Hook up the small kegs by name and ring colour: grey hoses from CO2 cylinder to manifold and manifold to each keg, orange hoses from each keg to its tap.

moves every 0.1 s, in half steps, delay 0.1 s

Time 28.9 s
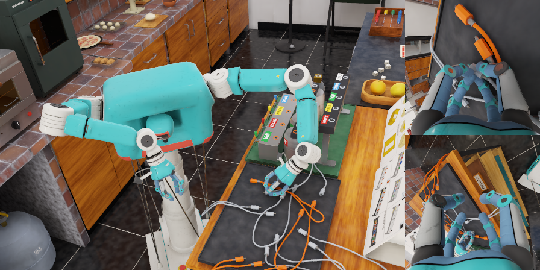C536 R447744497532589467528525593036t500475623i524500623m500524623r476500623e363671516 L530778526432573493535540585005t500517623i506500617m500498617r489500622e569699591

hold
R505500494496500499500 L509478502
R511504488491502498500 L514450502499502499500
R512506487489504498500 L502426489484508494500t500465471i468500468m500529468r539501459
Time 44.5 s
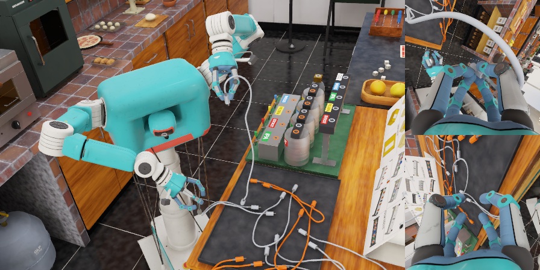C536 R468743487571569486465551579036t500475623i524500623m500524623r476500623e364679503 L497654499497573432578459453005t500517623i506500617m500499617r490500622e522647596

hold
hold
hold
hold
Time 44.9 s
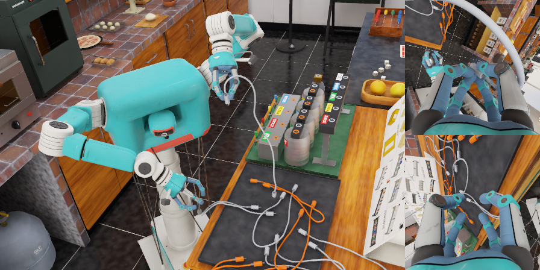C536 R468743487571569486465551579036t500475623i524500623m500524623r476500623e364679503 L497654499497573432578459453005t500517623i506500617m500499617r490500622e522647596

hold
hold
hold
hold
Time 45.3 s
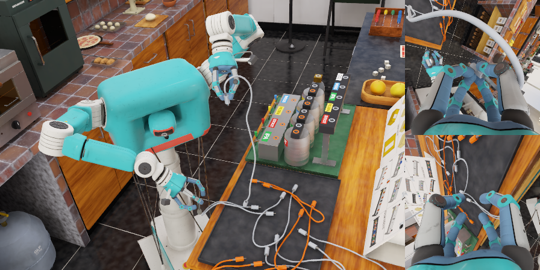C536 R468743487571569486465551579036t500475623i524500623m500524623r476500623e364679503 L497654499497573432578459453005t500517623i506500617m500499617r490500622e522647596

hold
hold
hold
hold
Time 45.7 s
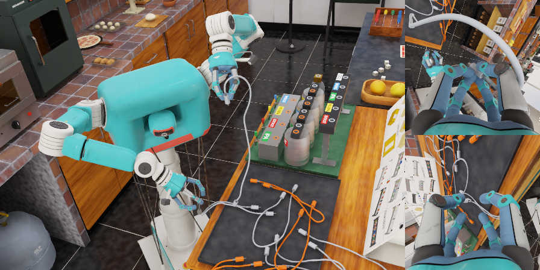C536 R468743487571569486465551579036t500475623i524500623m500524623r476500623e364679503 L497654499497573432578459453005t500517623i506500617m500499617r490500622e522647596

hold
hold
hold
hold
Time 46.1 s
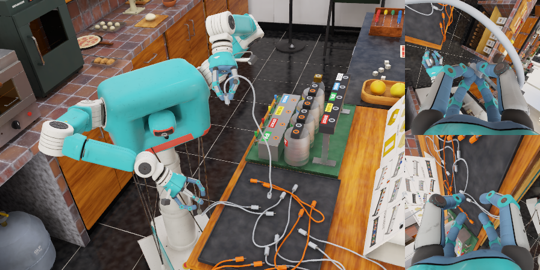C536 R468743487571569486465551579036t500475623i524500623m500524623r476500623e364679503 L497654499497573432578459453005t500517623i506500617m500499617r490500622e522647596

hold
hold
hold
hold
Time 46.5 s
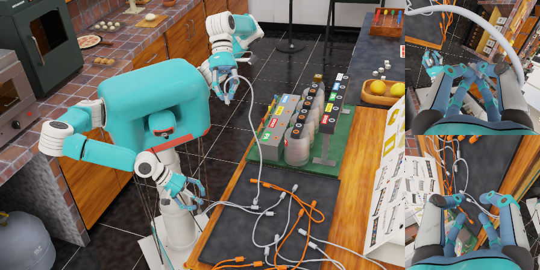C536 R468743487571569486465551579036t500475623i524500623m500524623r476500623e364679503 L497654499497573432578459453005t500517623i506500617m500499617r490500622e522647596

hold
hold
hold
hold
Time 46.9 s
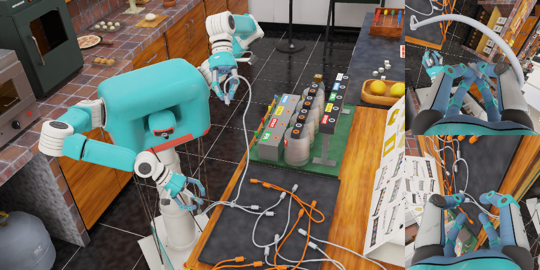C536 R468743487571569486465551579036t500475623i524500623m500524623r476500623e364679503 L497654499497573432578459453005t500517623i506500617m500499617r490500622e522647596

hold
hold
hold
hold
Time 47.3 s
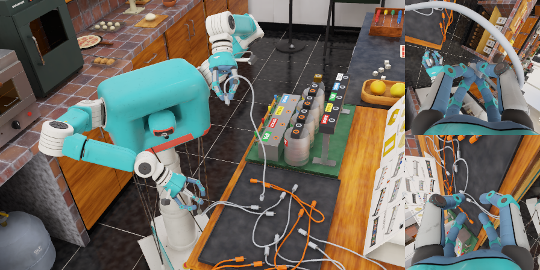C536 R468743487571569486465551579036t500475623i524500623m500524623r476500623e364679503 L497654499497573432578459453005t500517623i506500617m500499617r490500622e522647596

hold
hold
hold
hold
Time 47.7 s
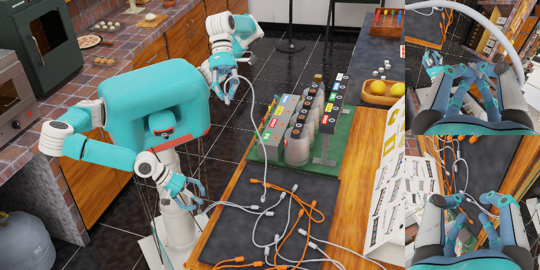C536 R468743487571569486465551579036t500475623i524500623m500524623r476500623e364679503 L497654499497573432578459453005t500517623i506500617m500499617r490500622e522647596

hold
hold
hold
hold
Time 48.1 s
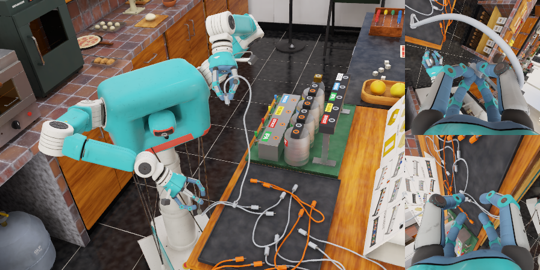C536 R468743487571569486465551579036t500475623i524500623m500524623r476500623e364679503 L497654499497573432578459453005t500517623i506500617m500499617r490500622e522647596

hold
hold
hold
hold
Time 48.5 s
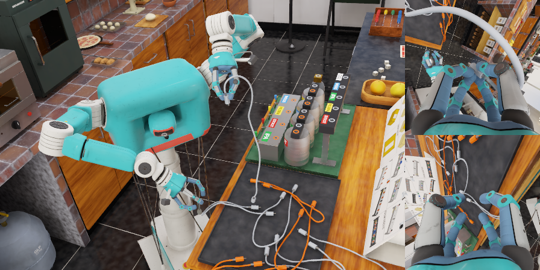C536 R468743487571569486465551579036t500475623i524500623m500524623r476500623e364679503 L497654499497573432578459453005t500517623i506500617m500499617r490500622e522647596

hold
hold
hold
hold
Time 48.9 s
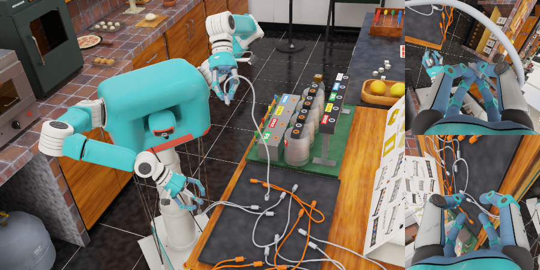C536 R468743487571569486465551579036t500475623i524500623m500524623r476500623e364679503 L497654499497573432578459453005t500517623i506500617m500499617r490500622e522647596

hold
hold
hold
hold
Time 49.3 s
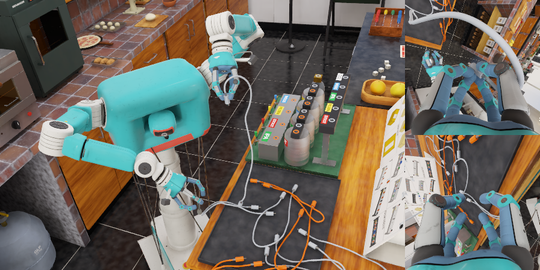C536 R468743487571569486465551579036t500475623i524500623m500524623r476500623e364679503 L497654499497573432578459453005t500517623i506500617m500499617r490500622e522647596

hold
hold
hold
hold
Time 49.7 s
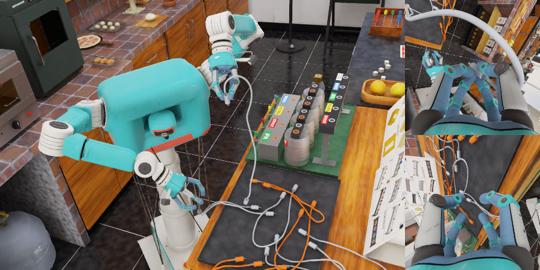C536 R468743487571569486465551579036t500475623i524500623m500524623r476500623e364679503 L497654499497573432578459453005t500517623i506500617m500499617r490500622e522647596

hold
hold
hold
hold
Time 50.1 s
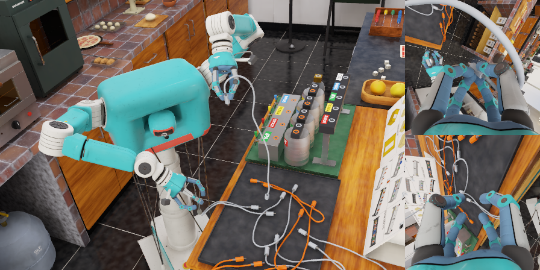C536 R468743487571569486465551579036t500475623i524500623m500524623r476500623e364679503 L497654499497573432578459453005t500517623i506500617m500499617r490500622e522647596

hold
hold
hold
hold
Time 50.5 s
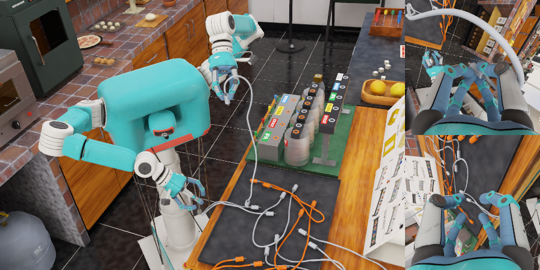C536 R468743487571569486465551579036t500475623i524500623m500524623r476500623e364679503 L497654499497573432578459453005t500517623i506500617m500499617r490500622e522647596

hold
hold
hold
hold
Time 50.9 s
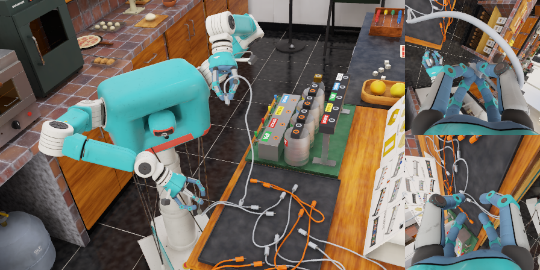C536 R468743487571569486465551579036t500475623i524500623m500524623r476500623e364679503 L497654499497573432578459453005t500517623i506500617m500499617r490500622e522647596

hold
hold
hold
hold
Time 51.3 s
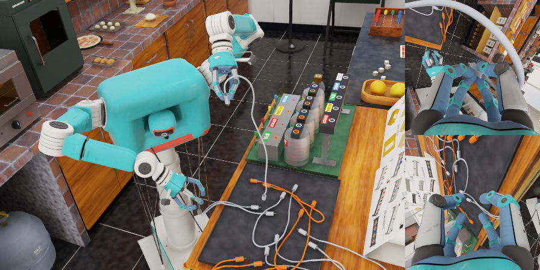C536 R468743487571569486465551579036t500475623i524500623m500524623r476500623e364679503 L497654499497573432578459453005t500517623i506500617m500499617r490500622e522647596

hold
hold
hold
hold
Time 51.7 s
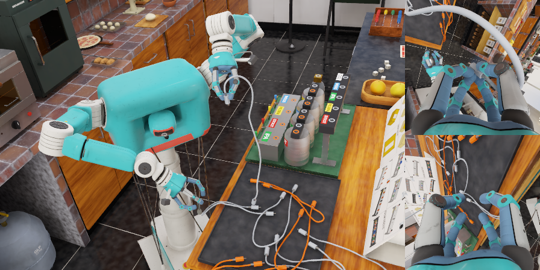C536 R468743487571569486465551579036t500475623i524500623m500524623r476500623e364679503 L497654499497573432578459453005t500517623i506500617m500499617r490500622e522647596

hold
hold
hold
hold
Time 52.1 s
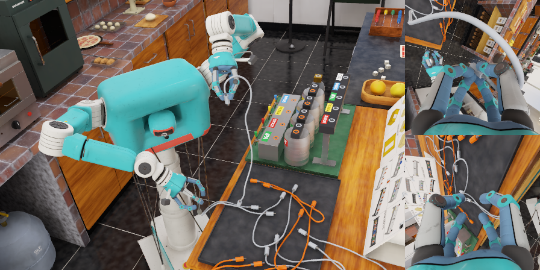C536 R468743487571569486465551579036t500475623i524500623m500524623r476500623e364679503 L497654499497573432578459453005t500517623i506500617m500499617r490500622e522647596

hold
hold
hold
hold
